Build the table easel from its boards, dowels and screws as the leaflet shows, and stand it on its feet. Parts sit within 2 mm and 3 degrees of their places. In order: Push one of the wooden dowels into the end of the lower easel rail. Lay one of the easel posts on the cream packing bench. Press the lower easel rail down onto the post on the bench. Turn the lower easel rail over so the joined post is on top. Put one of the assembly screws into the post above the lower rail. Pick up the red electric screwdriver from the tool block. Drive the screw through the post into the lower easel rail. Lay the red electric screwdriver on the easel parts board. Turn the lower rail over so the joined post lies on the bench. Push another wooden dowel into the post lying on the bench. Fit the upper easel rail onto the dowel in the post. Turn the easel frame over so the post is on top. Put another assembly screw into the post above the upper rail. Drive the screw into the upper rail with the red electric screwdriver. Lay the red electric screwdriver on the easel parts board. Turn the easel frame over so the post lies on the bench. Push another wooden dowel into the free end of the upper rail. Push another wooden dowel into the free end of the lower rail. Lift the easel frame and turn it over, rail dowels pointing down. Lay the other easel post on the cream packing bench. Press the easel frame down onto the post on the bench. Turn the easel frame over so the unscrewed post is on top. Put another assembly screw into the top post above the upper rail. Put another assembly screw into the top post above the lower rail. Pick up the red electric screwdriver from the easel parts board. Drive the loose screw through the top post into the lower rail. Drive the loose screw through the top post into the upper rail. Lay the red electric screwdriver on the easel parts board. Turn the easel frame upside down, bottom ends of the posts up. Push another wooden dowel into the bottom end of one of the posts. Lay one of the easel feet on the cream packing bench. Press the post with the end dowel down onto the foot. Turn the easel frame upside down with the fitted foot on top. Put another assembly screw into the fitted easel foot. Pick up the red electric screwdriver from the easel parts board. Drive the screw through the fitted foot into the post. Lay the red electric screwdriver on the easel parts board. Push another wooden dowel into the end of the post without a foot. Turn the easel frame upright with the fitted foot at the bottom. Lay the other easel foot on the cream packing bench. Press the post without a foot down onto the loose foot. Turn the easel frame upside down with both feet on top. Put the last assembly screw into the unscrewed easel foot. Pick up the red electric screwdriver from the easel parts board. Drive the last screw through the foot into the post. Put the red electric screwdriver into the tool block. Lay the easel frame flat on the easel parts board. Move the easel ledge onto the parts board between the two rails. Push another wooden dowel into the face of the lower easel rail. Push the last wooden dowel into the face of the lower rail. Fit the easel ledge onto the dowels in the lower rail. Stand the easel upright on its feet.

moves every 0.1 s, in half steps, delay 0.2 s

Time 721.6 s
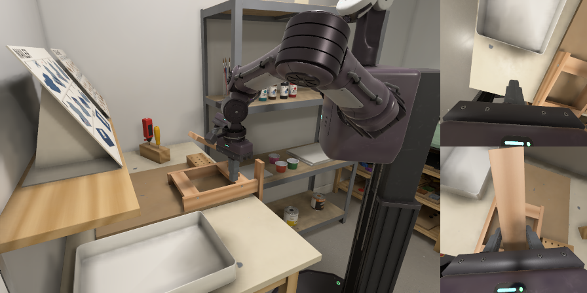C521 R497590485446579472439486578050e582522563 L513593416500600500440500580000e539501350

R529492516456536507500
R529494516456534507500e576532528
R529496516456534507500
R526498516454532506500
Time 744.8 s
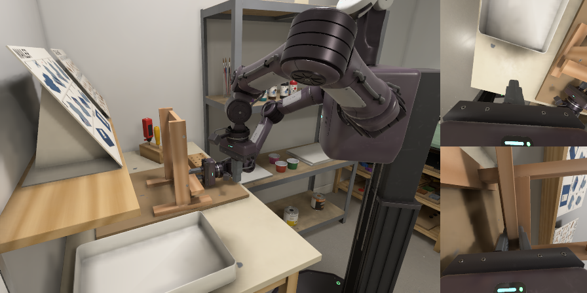C521 R465622479407500464500400500018e568569542 L515593415500600500440500580000e541500349

hold
hold
hold
R507504501
R511502503
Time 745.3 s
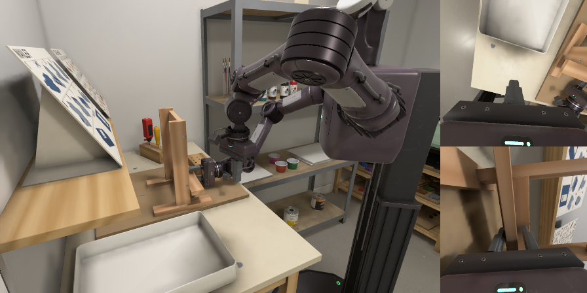C521 R465622479407500464500400500037e568570541 L515593415500600500440500580000e541500349

R516500505
R525500509
R534498514
R542498516
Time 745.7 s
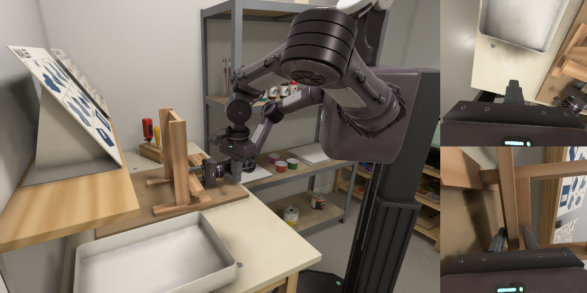C521 R467622480407500464500400500037e569569543 L515593415500600500440500580000e541500349

R548496518
R547488516
R541478514500500500500e527490531
R533468512e527486531
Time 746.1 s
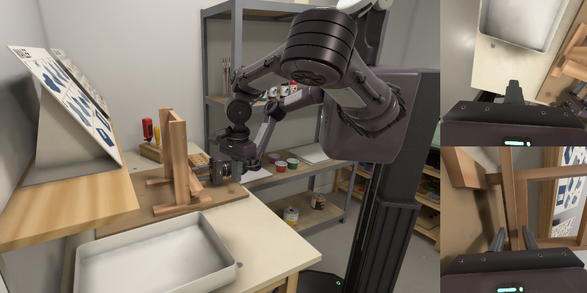C521 R477622483407500464500400500037e574568549 L515593415500600500440500580000e541500349

R525466509
R516472505
R508482503
R504490500
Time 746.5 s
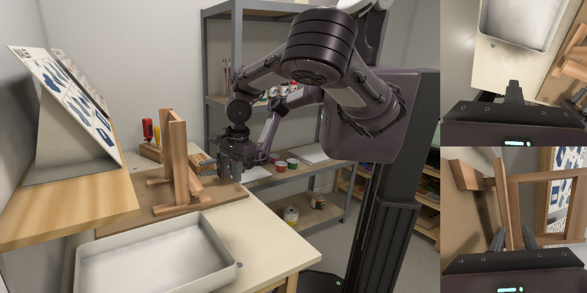C521 R483616486406500465500400500037e579564555 L516593415500600500440500580000e541500349

hold
hold
L497504495
L490512489500502500540
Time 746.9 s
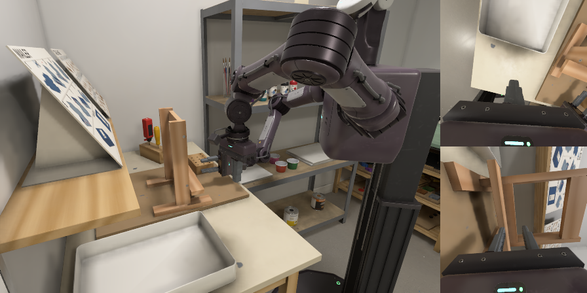C521 R483614486406500465500400500037e579563556 L515593415500600500440500580000e541500349

L480524483500506500540
L471536475500508500540
L457548466500510500540
L450556461500514500540e485540492
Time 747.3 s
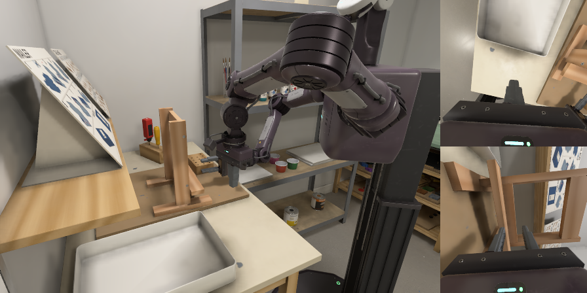C521 R483614486407500465500400500037e579563556 L511598411500600500443500582012e540503348

L448560457501514502540e485554488
L450558456501512502540e487550489
L455550462499512503540e487538498
L463540472499510503530e489538497
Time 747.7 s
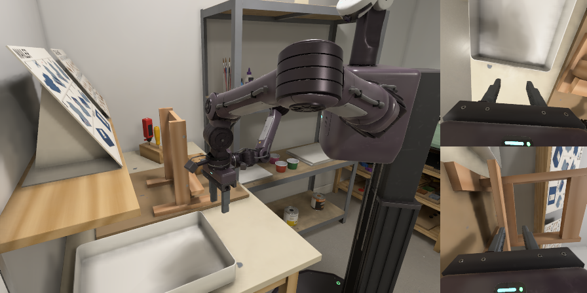C521 R483614486407500465500400500037e579563556 L499611402501600500452500588069e537513345

L477526483500506500500
L487514489500504500500
L495506496
hold
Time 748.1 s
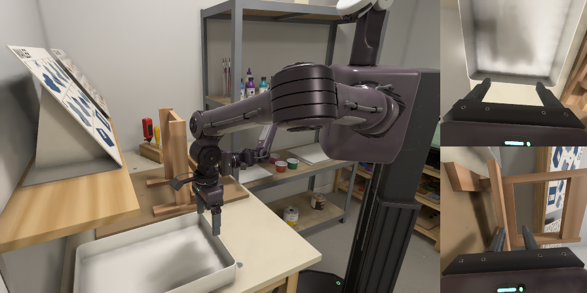C521 R483614486407500465500400500037e579563556 L493618397501600500457500590099e536518345

hold
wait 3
L504496503
hold
hold
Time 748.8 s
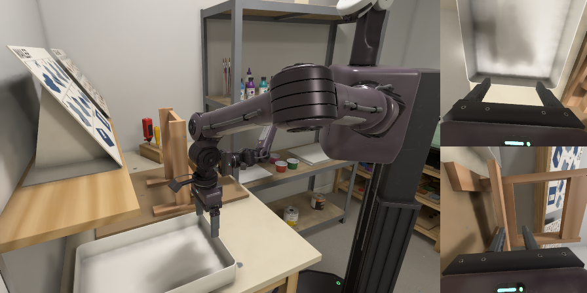C521 R483614486407500465500400500037e579563556 L493618397500600500457500590099e536518345

hold
L502506499
L502516499
L503530501e491520505
L501544502e488534507
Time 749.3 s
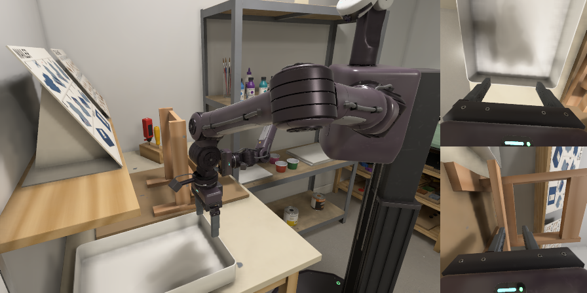C521 R483614486407500465500400500037e579563556 L493619397500600500457500590099e535519345

L500556500
L500562500
L506554503
L512540505
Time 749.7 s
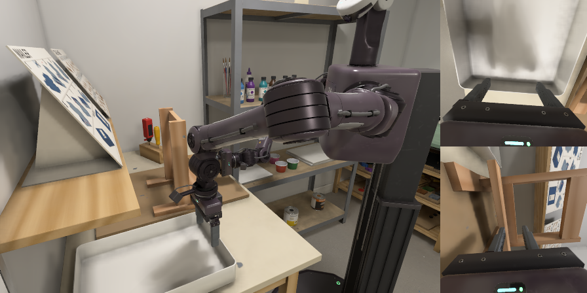C521 R483614486407500465500400500037e579563556 L493630397501600500457500590099e533526347

L519522506e499526498
L525508509e502520495
L535500515e501510497
L544498520
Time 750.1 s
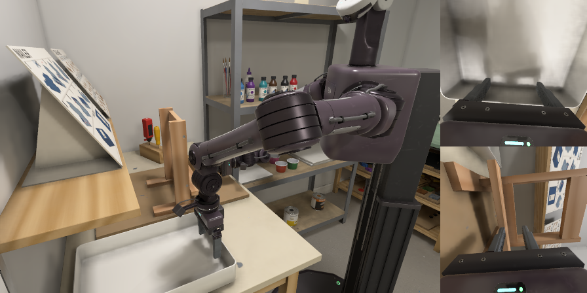C521 R483614486407500465500400500037e580564556 L495638399500600500457500590099e532531346

L558500524
L561498527
L562498528
L562498528
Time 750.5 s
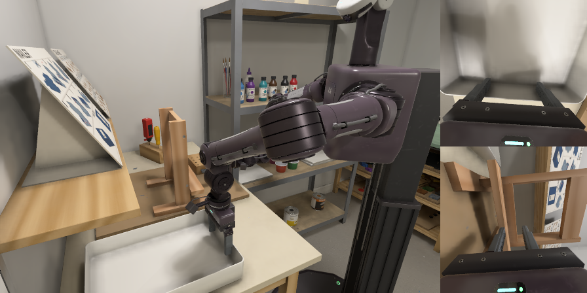C521 R483614486407500465500400500037e579563556 L505638403500600500457500590099e533531345

L562498528
L561500527
L561500527
L561498527e483500524
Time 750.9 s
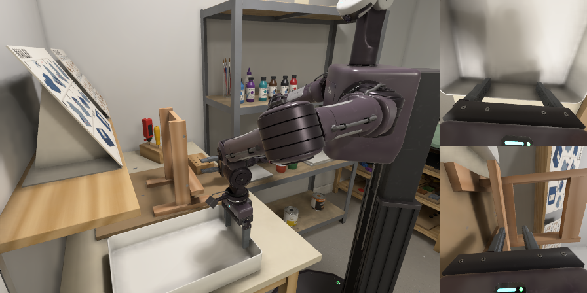C521 R483614486407500465500400500037e579563556 L518638410500600500457500590099e532533347

L564498527
L562498528
L561500527
L559498526
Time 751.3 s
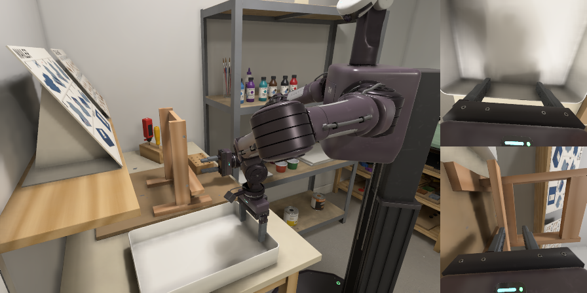C521 R483614486407500465500400500037e579563556 L532638416500600500457500590099e529534352

L546496519
L528490510
L508476503
L495460498e503472494
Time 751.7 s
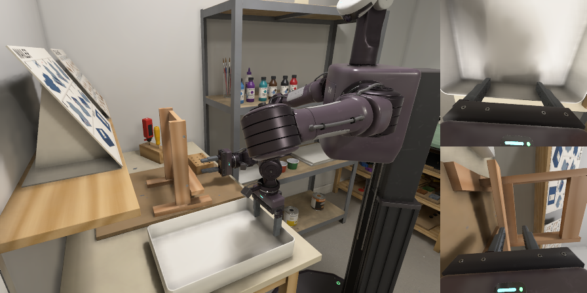C521 R483614486407500465500400500037e579563556 L542637421500600500457500590099e526535357

L494444497e505456497
L498438496498500501500e505454497
L502450499
L502468499
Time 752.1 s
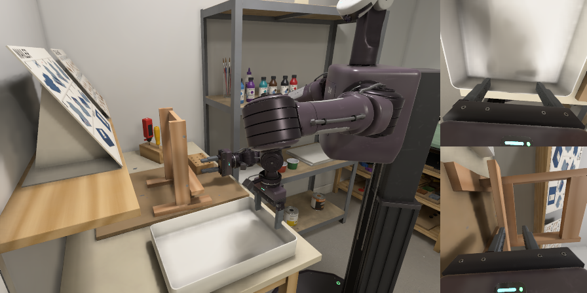C521 R483614486407500464500400500037e579563556 L542628421500600500457500590099e527527355

L502484499
hold
hold
hold
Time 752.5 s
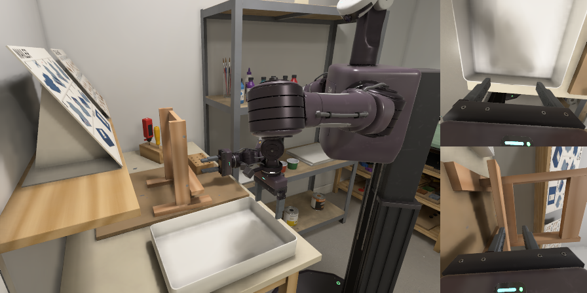C521 R483614486407500465500400500037e579563556 L542622420500600500457500590099e528525355

R508496503
R516494505
R528488510
R541484513
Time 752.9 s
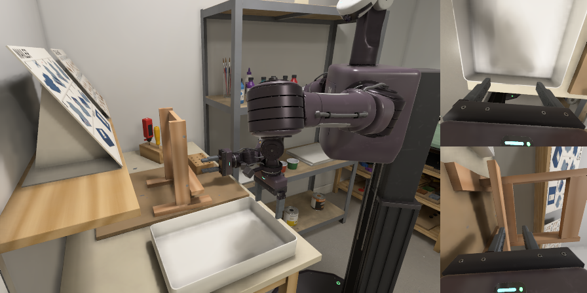C521 R485614487406500465500400500037e580563557 L542622421500600500457500590099e528525355

R549482515e539492527
R550482517e545494526
R539484514
R524490508
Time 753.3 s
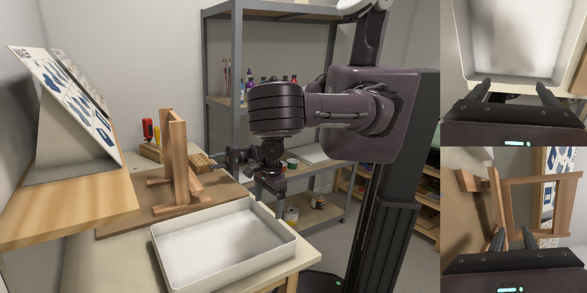C521 R494610490406501465499400500037e589561562 L542622421500600500457500590099e528525355

R513496502
R504498500
hold
hold
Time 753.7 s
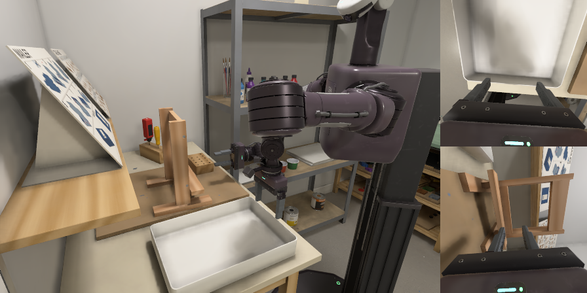C521 R497609492406500465500400500037e591560564 L542622421500600500457500590099e528525355

L502498499
hold
hold
hold
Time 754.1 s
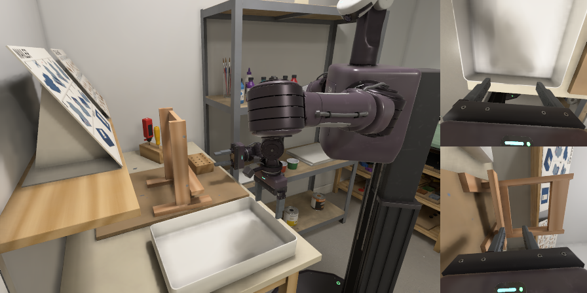C521 R497609492407500465500400500037e591560564 L542622421500600500457500590099e528525355

hold
hold
hold
hold
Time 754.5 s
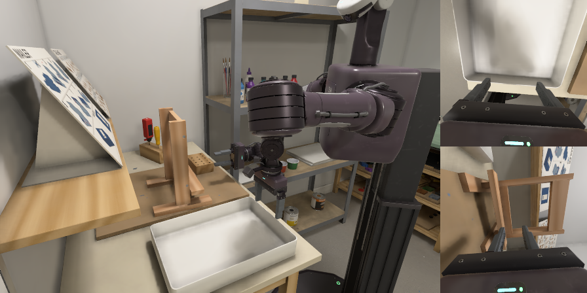C521 R497609492407500465500400500037e591560564 L542622421500600500457500590099e528525355

done
